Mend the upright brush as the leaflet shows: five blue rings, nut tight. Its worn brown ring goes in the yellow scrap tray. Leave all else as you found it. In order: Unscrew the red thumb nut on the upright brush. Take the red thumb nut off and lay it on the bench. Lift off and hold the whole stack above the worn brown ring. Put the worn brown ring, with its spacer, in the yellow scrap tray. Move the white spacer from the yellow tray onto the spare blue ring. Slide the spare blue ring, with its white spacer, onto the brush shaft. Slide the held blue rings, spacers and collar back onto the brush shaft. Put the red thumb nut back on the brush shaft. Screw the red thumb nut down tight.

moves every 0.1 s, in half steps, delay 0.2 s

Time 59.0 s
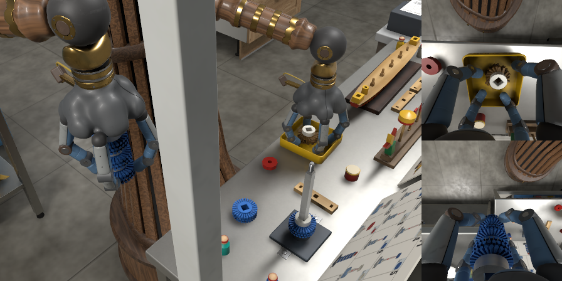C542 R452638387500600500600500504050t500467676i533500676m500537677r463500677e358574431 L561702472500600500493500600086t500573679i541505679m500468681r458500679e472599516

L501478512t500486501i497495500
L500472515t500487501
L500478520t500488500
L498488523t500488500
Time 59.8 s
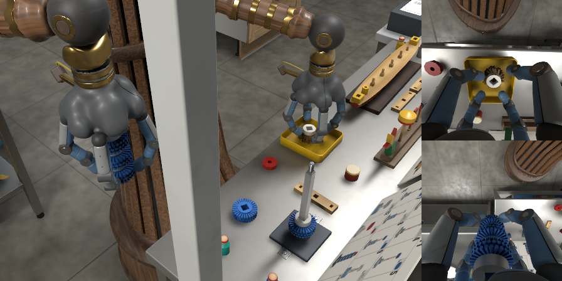C542 R452638387500600500600500505050t500467677i533500676m500537677r463500677e358574431 L560696478500600499493501600071t500555679i536500679m500464679r464500679e468597517

Lt500488500
Lt500494497i489500496m500511495r512500495
Lt500498500i500500501m500500499r501500500
L498500505t500495501i497500501m500503501r504500501
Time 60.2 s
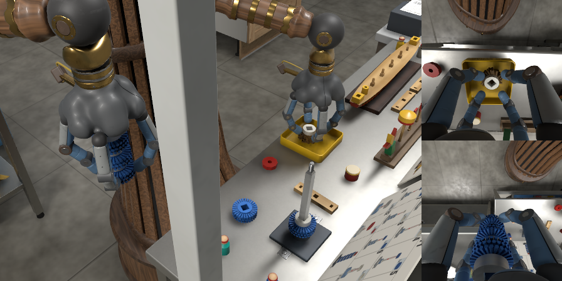C542 R452638387500600500600500505050t500467677i533500676m500537677r463500677e358574431 L560697479500600500493500600056t500540679i536500679m500464679r464500679e467596516

L492500508500498500500t500491502i494500502m500506503r506500502
L492500508t500488500i489500500m500510501r511500500
L497500507t500487500i488500500m500512500r511500500
Lt500497498i495500497m500506496r505500497
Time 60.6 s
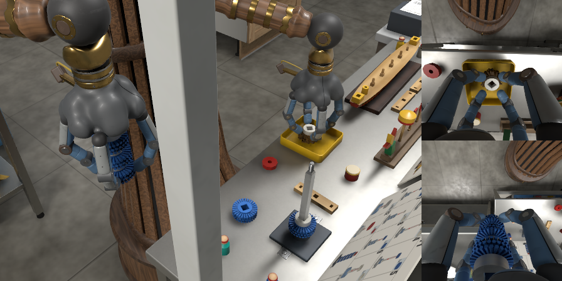C542 R452638387500600500600500505050t500467677i533500676m500537677r463500677e358574431 L559697479500600500492500600044t500533679i531500679m500469679r470500679e467595516

L501500503502500501500t500497496i494500494m500508494r507501494
L501502503i492501494r509501494
Lt500495497
Rt499521489i467505481 Li491500495r509501495
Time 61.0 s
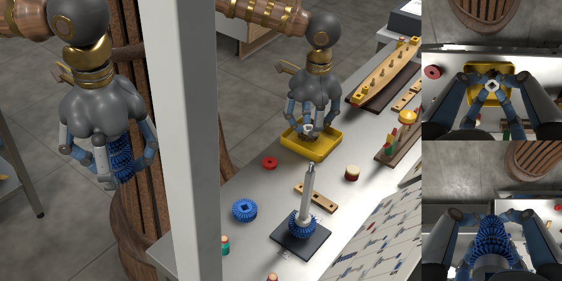C542 R452638387500600500600500505050t500467677i533500676m500537677r463500677e358574431 L559697480500600500492500600030t500527678i525500678m500477678r476500678e466595516

Lt500494497i490500495m500507497r510501495
Lt500493496i489500494m500508496r511501494
Li488500494m500509495r513501493
Lt500492496i487500494m500510495r514501493
L501492503i486500493m500511495
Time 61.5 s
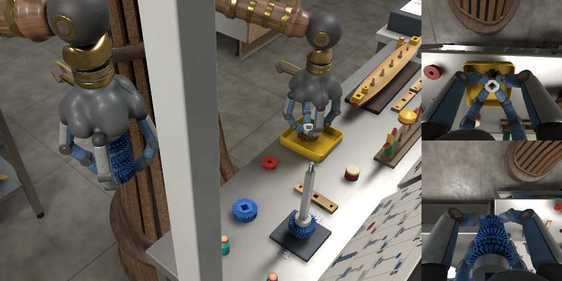C542 R452638387500600500600500505050t500467676i533500676m500537677r463500677e358574431 L559697480500600501492499600029t500526677i524500677m500477677r476500677e466595516

L501476503498500499500m500510495
L501454503
L501432503
L502416501
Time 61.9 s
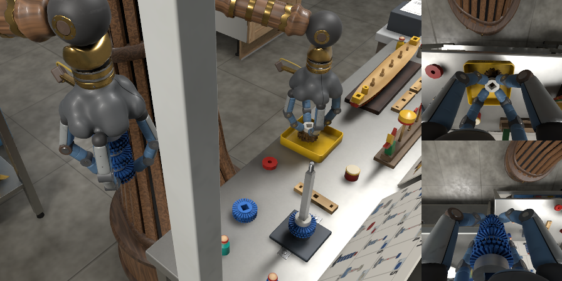C542 R452638387500600500600500505050t500467676i533500676m500537677r463500677e358574431 L559694480500600500492500600029t500526677i524500677m500478677r476500677e465595516

L498408499499502502500
L492414492499506502500
L485428480502510501500i486501493r514502493e482476477
L476448470502516501500e479468469
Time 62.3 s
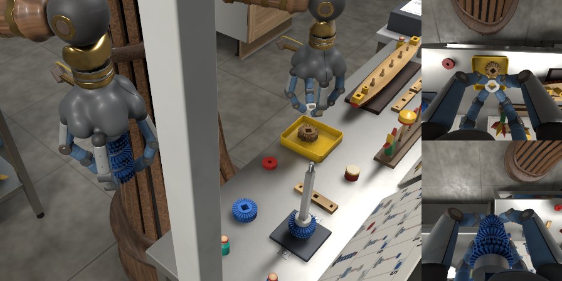C542 R452638387500600500600500505050t500467676i533500676m500537677r463500677e358574431 L559677479501600499492501600029t500526677i524500677m500478677r476500677e461591514

L469466458500524500500e483478488
L462482448500528500500
L454492442500532500500
L451498439500534500500
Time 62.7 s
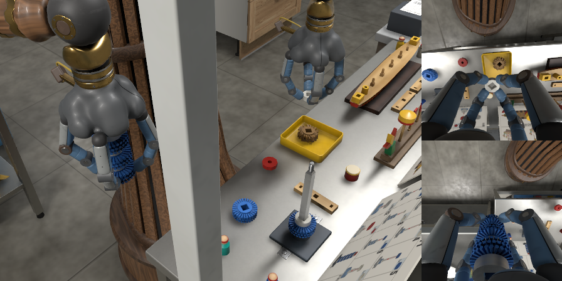C542 R452638387500600500600500505050t500467676i533500676m500537677r463500677e358574431 L552664471500600500508500600029t500526677i524501677m500478677r476500677e456586512

L450500436499534502500
L452500435499532502500
L452498435498534499500
L450498436497534501500
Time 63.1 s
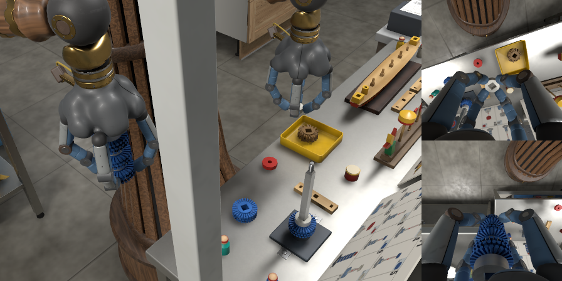C542 R452638387500600500600500505050t500467676i533500676m500537677r463500677e358574431 L541664456500600500533500595029t500526677i524501677m500478677r476500677e455586515

L449498438499534502500t500491496m500509496r515503493
L451500439499534502500
L451500437497534501500e508502486
L451500437497532501500
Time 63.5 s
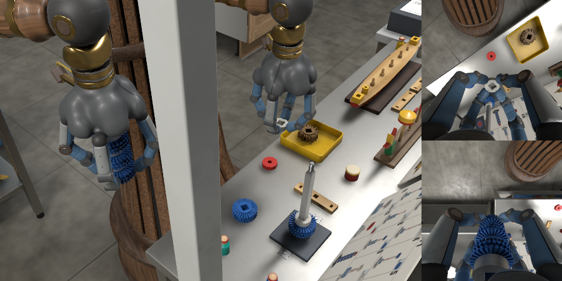C542 R452638387500600500600500505050t500467676i533500676m500537677r463500677e358574431 L531664443500600501553499584029t500526677i524501677m500478677r476500677e456588515

R501496503 L453500438497532501500
Rt499521490i468505482m495457473r544507472 L456510441497534501500
Rt499521490 L460526447497534501500
Rt499521490 L469538458497532501500e520508485
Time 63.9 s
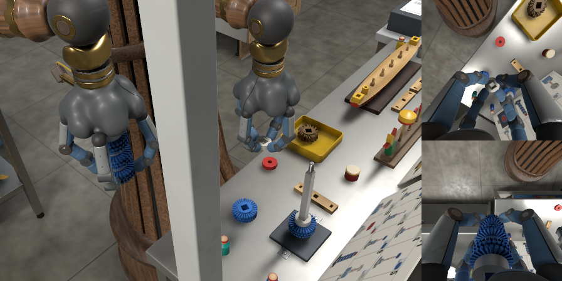C542 R452638387500600500600500505050t500467676i533500676m500537677r463500677e358574431 L520664429500600501573500568029t500526677i524501677m500478677r477500677e459588512

Rt499521489 L473546466497528501500e519506487
Rt499521489r544507471 L482540477497520501500
Rt499521489 L491524491497510501500
Rt499521489 L498512499497504501500
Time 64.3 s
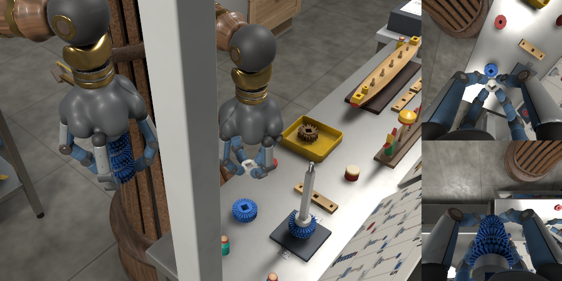C542 R452637387500600500600500505050t500467677i533501676m500537677r463500677e358574431 L511673417500600501589500546029t500526677i524501677m500478677r477500677e464590509

Rt499521489 L501506503
Rt499521489r544507472 L501504503
Rt499521489 Li486502493m500508496r515503492
Rt499521489 L501500503498500499500
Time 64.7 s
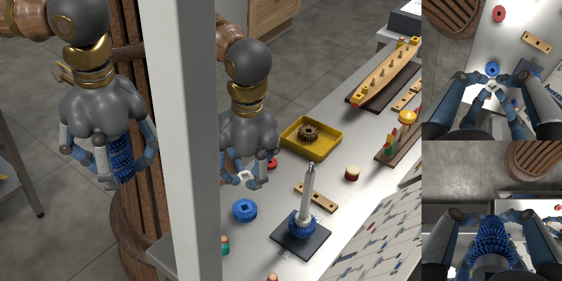C542 R452638387500600500600500505050t500467677i533501676m500537677r463500677e358574431 L511676416500600500590500543029t500526677i524501677m500478677r477500677e465591509

Rt499521489
Rt499521489
Rt499521489 L501506503
Rt499521489 L502524501500498500500
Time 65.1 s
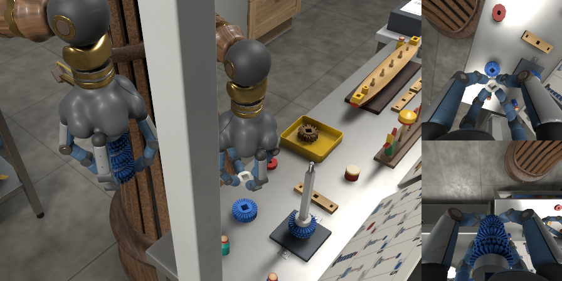C542 R452638387500600500600500505050t500467677i533501676m500537677r463500677e358574431 L511677416500600500590500543029t500526677i524501677m500478677r477500677e465591509

Rt499521489 L502540501
Rt499521489 L502548501500496500500e515504487
Rt499521489 L502552501e513504486
Rt499521489 L502550501499498502500
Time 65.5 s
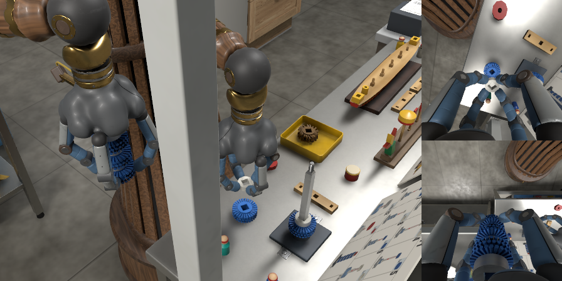C542 R452637387500600500600500505050t500467677i533501676m500537677r463500677e358574431 L511682416500600500590500544029t500526677i524501677m500478677r477500677e467592509

Rt499521489 L501542503
Rt499521489 L498530504498498499500
Rt499521489 L501522503
Rt499521489 L501518503
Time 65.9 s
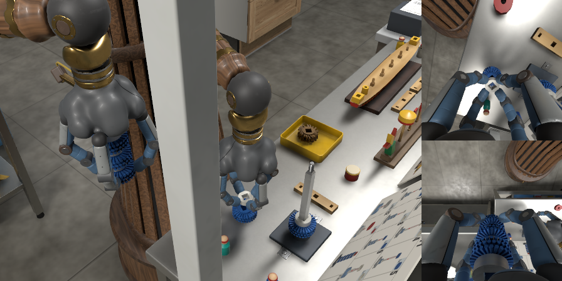C542 R452638387500600500600500505050t500467677i533501676m500537677r463500677e358574431 L511693415499600501589500546029t500526677i524501677m500478677r477500677e470594507

Rt499521489 L501512503t500490495m500507497r515504491
Rt499521489
Rt499521489
Rt499521489
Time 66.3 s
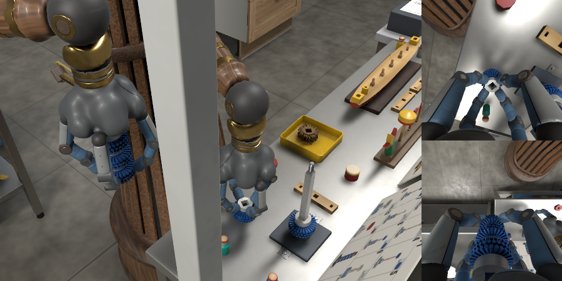C542 R452637387500600500600500505050t500467677i533501676m500537677r463500677e358574431 L511698415500600500589500546029t500526677i524501677m500478677r477500677e472595507

Rt499521489
Rt499521489 Lt500504499i503500500m500497500r497500500
Rt499521489
Rt499521489 Lt500505499i503500500m500497500r497500500
Rt499521489 Lt500505500i503500500m500497500r497500500
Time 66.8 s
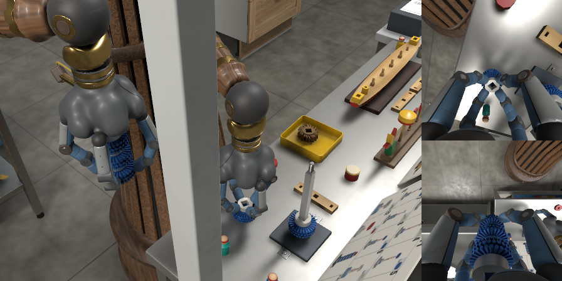C542 R452638387500600500600500505050t500467677i533501676m500537677r463500677e358574431 L511698415500600500589500546032t500528677i526501677m500476677r475500677e472595507

Rt499521489 Lt500507501i503500500m500496500r497500500
Rt499521489 Lt500509502i503499500m500496501r497500500
Rt499521489 Lt500510503i503499500r497500500
Rt499521489 Lt500510502i504499500r496500500
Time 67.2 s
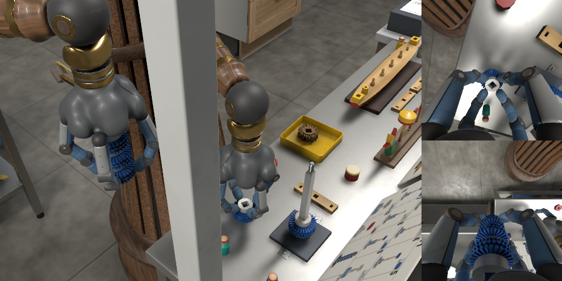C542 R452638387500600500600500505050t500467677i533501676m500537677r463500677e358574431 L511698415500600500589500546041t500534676i529501677m500473677r472500677e472595507

Rt499521489 Lt500509501i505500500m500499501r495500500
Rt499521489 Lt500509501i505500501r495500501
Rt499521489r544508471 Lt500509501i506500502r494500502
Rt499521489 Lt500509500i506500501r494500501
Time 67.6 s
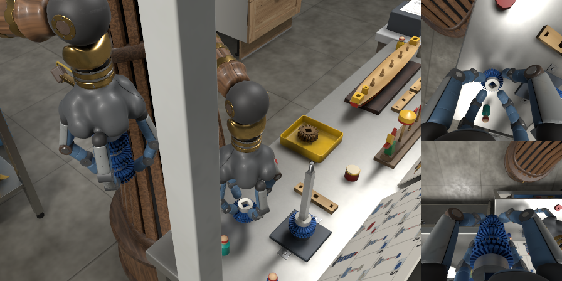C542 R452638387500600500600500505050t500467677i533501676m500537677r463500677e358574431 L511698415500600500589500546056t500546679i533500677m500471678r468500677e472595507

Rt499521489i469505483r544508472 Lt500508500i505500501r494500501
Rt499521489 L497500501t500517499i504500500r495500501
Rt499521489 L488500497
Rt499521489r544507471 L481500494
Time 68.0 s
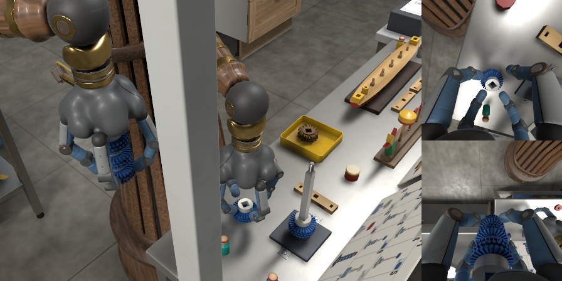C542 R452638387500600500600500505050t500467677i533501676m500537677r463500677e358574431 L511698415500600500589500546068t500558680i540500678m500470679r461500678e472595507

Rt498521489 L479500493
Rt498521489 L485504495e498490486
Rt498521489 L490510498
Rt498521489 L496514500
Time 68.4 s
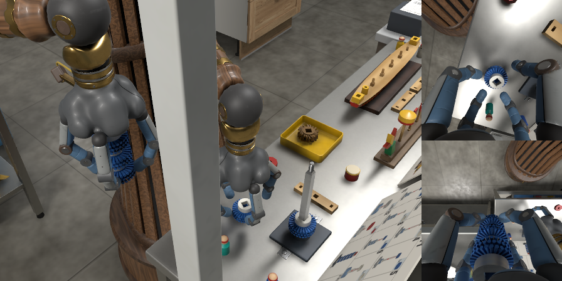C542 R452638387500600500600500505050t500467677i533501676m500537677r463500677e358574431 L507698414500600500589500546082t500572679i542500678m500470679r458500679e471594506

Rt498521489 L499516502
Rt498521489 L501514503
Rt498521489 L501506503
Rt498521489
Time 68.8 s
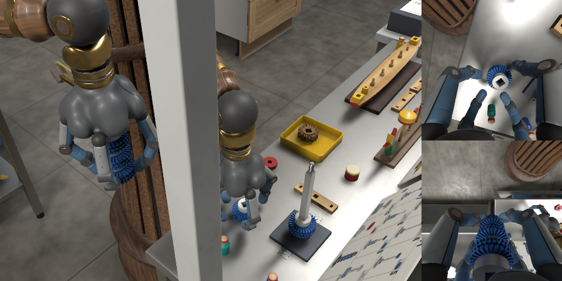C542 R452638387500600500600500505050t500467677i533501676m500537677r463500677e358574431 L506701413500600500589500546082t500572679i542500678m500470679r458500679e472594505

Rt498521489
Rt498521489
Rt498521489 Lt500488500m500508500
Rt498521489
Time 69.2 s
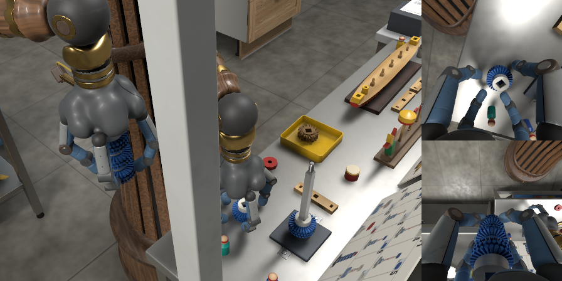C542 R452638387500600500600500505050t500467677i533501676m500537677r463500677e358574431 L506702413500600500589500546082t500572679i542500678m500470679r458500679e472594505

Rt498521489 Lm500508500
Rt498521489 Lm500508500
Rt498521489 Lm500508500
Rt498521489 Lm500508499
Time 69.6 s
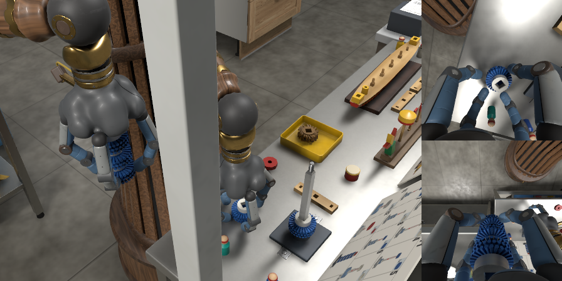C542 R452638387500600500600500505050t500467677i533501676m500537677r463500677e358574431 L506702413500600500589500546063t500561679i542500678m500478679r458500679e472594505

Rt498521489 Lm500508499
Rt498521489 Lm500507499
Rt498521489 Lt500499500m500508499
Rt498521489 Lt500498500m500508499
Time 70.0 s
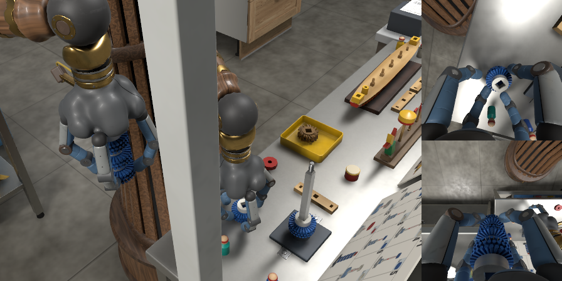C542 R452638387500600500600500505050t500467677i533501676m500537677r463500677e358574431 L506702413500600500589500546054t500561679i542500678m500487679r458500679e472594505

Rt498521489 Lt500496499m500508498
Rt498521489r544508472 Lt500494498m499509496
Rt498521489 Lt500492498m499510495
Rt498521489 Lt500490497m499507495
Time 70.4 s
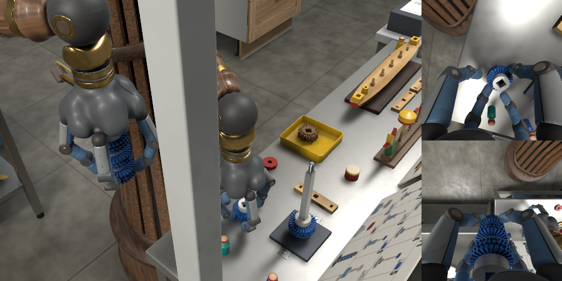C542 R452638387500600500600500505050t500467677i533501676m500537677r463500677e358574431 L506702413500600500589500546053t500562679i542500678m500490681r458500679e472594505

Rt498521489
Rt498521489 L501492503
Rt498521489 L501480503500496500500
Rt498521489 L503466499500488500500
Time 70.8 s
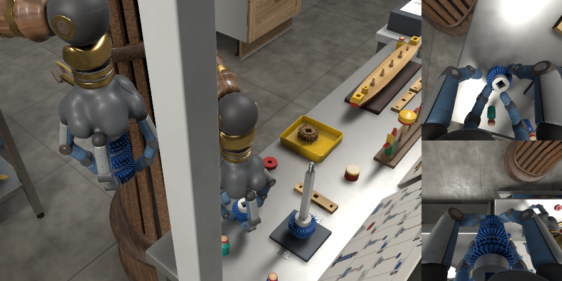C542 R452638387500600500600500505050t500467677i533501676m500537677r463500677e358574431 L506702413500600500589500546052t500560678i542500678m500488680r458500679e472594505

Rt498521489 L505454498500478500500
Rt498521489 L506446496500470500500e473474482
Rt498521489 L507444494500468500500e471468476
Rt498521489 L506442496500466500500
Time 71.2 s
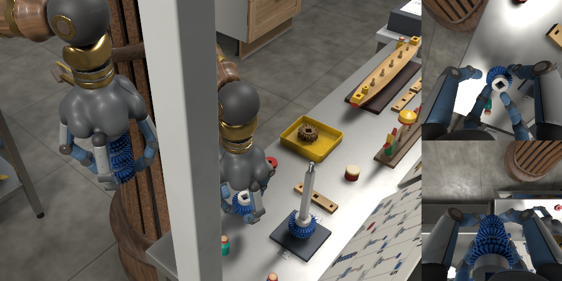C542 R452638387500600500600500505050t500467677i533501676m500537677r463500677e358574431 L506694412500600500582500557052t500559678i542500678m499487681r458500679e469592505

Rt498521489 L508440497500466500500
Rt498521489 L510440498502466501500
Rt498521489 L511442496502466501500
Rt498521489 L510442498501466498500e479464473
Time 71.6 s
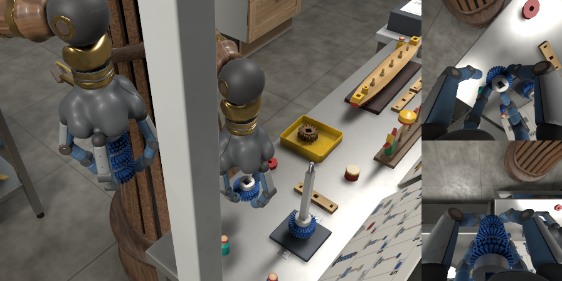C542 R452638387500600500600500505050t500467677i533501676m500537677r463500677e358574431 L508681411500600499565501576052t500559678i542500678m499487681r458500679e463586502

Rt498521489 L508440497501466498500e476462474
Rt498521489 L508440497500468500500e481464474
Rt498521489 L510442498500468500500
Rt498521489 L511442500500466500500
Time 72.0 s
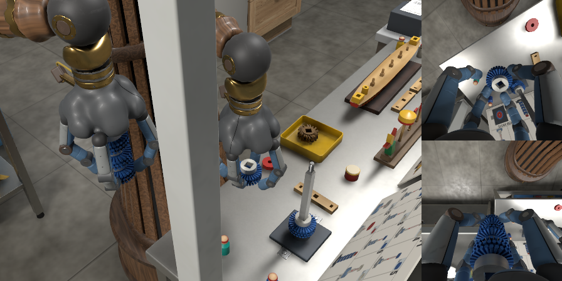C542 R452638387500600500600500505050t500467677i533501676m500537677r463500677e358574431 L510668409500600500542501591052t500559678i542500678m499487681r458500679e457579498

Rt498521489 L511440500502466501500
Rt498521489 L511440500502466501500
Rt498521489 L511442500501466498500e485460474
Rt498521489m494457473 L512444499501466498500
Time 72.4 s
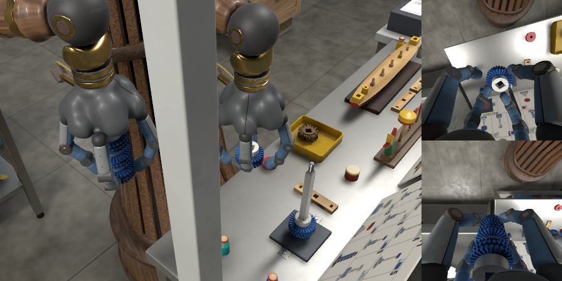C542 R452638387500600500600500505050t500467677i533501676m500537677r463500677e358574431 L512655409499600500517501599052t500559678i542500678m499487681r458500679e453571494

Rt498521489i469506483 L514444498500466500500
Rt498521489 L521452498500468500500
Rt498520489 L526460496500468500500
Rt498520489 L533468490502466501500
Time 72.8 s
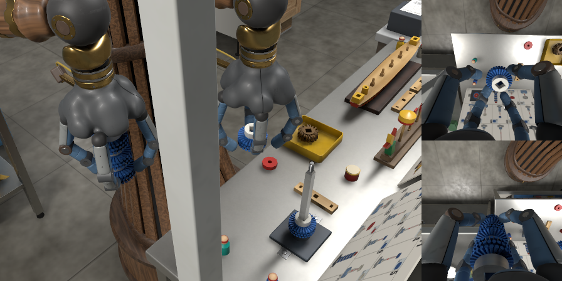C542 R452638387500600500600500505050t500467677i533501676m500537677r463500677e358574431 L515643408500600499491501600052t500559678i542500678m499487681r458500679e450563490

Rt498520489 L541476486502466501500e520472454
Rt498520489 L548486482500466500500e525476454
Rt498520490 L553492480501466498500e533482456
Rt498520490 L557496480500468500500e539486456
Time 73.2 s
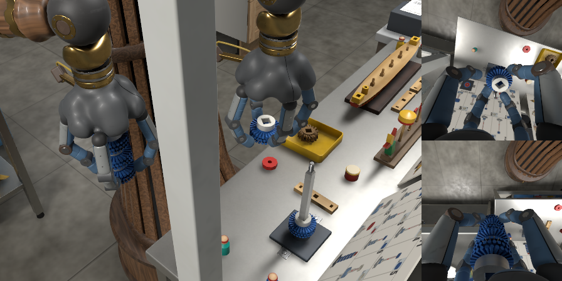C542 R452638387500600500600500505050t500467676i533501676m500537677r463500677e358574431 L522637405499600500465500594052t500559678i542500678m499487681r458500679e452557482

Rt498520490 L557498480498468499500e542488455
Rt498520490 L558498482498466499500
Rt498520490 L556496481498466499500
Rt498520489 L551500483498468499500
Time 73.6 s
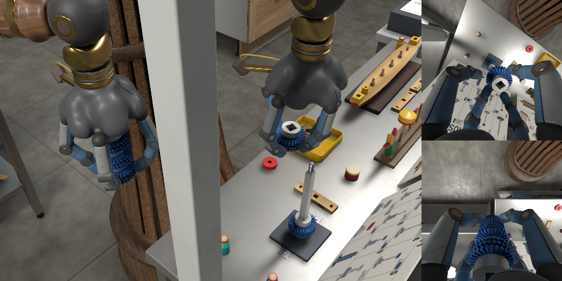C542 R452638387500600500600500505050t500467676i533501676m500537677r463501677e358574431 L535637399500600500442500582052t500559678i542500678m499487681r458500679e459554473

Rt498520489 L541508487500470500500
Rt498520490i470505483 L527516494500474500500
Rt498520490 L513522501498480499500
Rt498520490 L505518504498488499500
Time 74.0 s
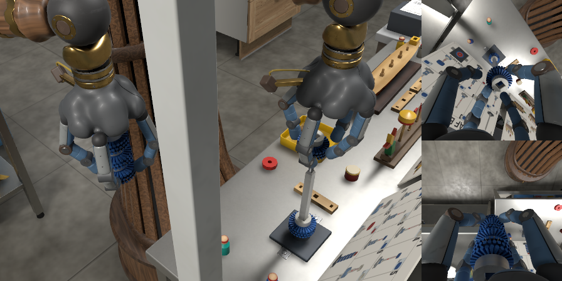C542 R452638387500600500600500504050t500467676i533501676m500537677r463501677e358574431 L545638395500600501424499565052t500559678i542500678m499487681r458500679e468552465

Rt498520490 L502506505
Rt498520490m495457473
Rt498520490
Rt498520490
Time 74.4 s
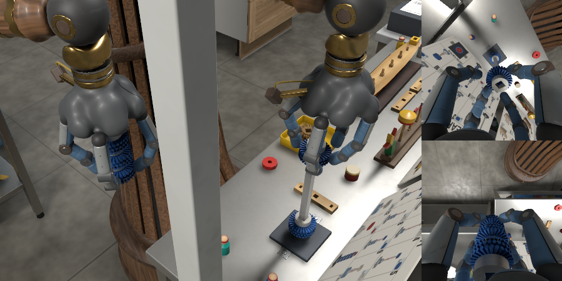C542 R452637387500600500600500505050t500467677i533501676m500537677r463501677e358574432 L546642396500600500419500559052t500559678i542500678m499487681r458500679e470553465

Rt498520490 L501504503500498500500
Rt498520490 L500514504e506500496
Rt498520490 L500520504
Rt498520490 L498520504
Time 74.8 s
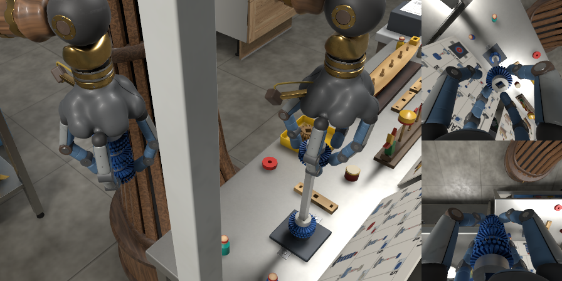C542 R452638387500600500600500505050t500467677i533501676m500537677r463501677e358574431 L546643395500600500419500558052t500559678i542500678m499487681r458500679e470553465

Rt498520490 L500520504498498499500
Rt498520490 L500522504
Rt498520490 L501522503499500502500
Rt498520490 L501520503
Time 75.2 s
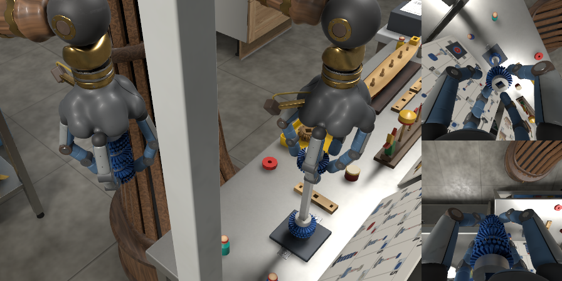C542 R452638387500600500600500505050t500467677i533501676m500537677r463501677e358574431 L546648396501600500418501557052t500559678i542500678m499487681r458500679e470555465

Rt498520490 L501520503
Rt498520490 L501522503
Rt498520490 L500522504
Rt498520490 L500520504
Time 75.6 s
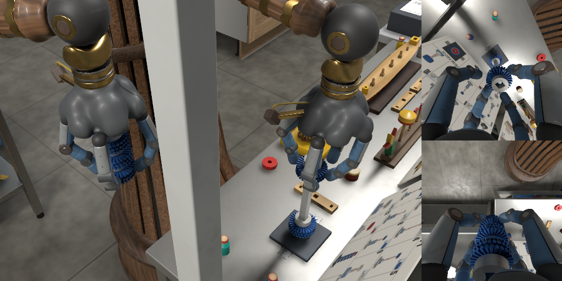C542 R452638387500600500600500505050t500467677i533501676m500537677r463501677e358574431 L546654395500600500418500558052t500559678i542500678m499487681r458500679e472558466

Rt498520490 L501520503
Rt498520490 L501522503497500501500e511504496
Rt498520490 L502524505491500505500
Rt498520490 L504528506482500512500
